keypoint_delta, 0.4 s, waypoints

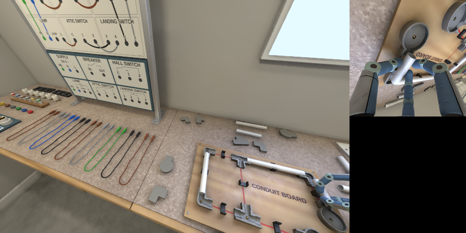R 484 436 117, -47 87 16, -83 -50 27, 20, tips 0 -21 146, 13 10 144, -13 10 144. Base. Camera 483, 0 65 76, 100 0 0

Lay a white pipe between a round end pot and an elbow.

R500509501487492503512507496t500507497i498496499m501496499 B500500500
